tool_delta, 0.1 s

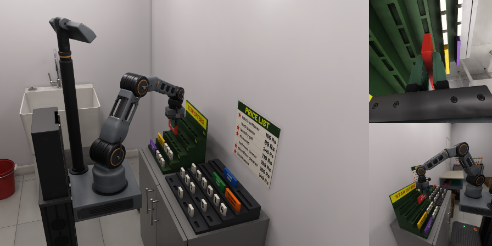R -24 741 1574, 0 100 0, -93 0 -36, 11. Base. Camera 978, 2 42 91, 100 -4 0

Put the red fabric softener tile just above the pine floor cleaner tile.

R452494524500499500489 B500500500
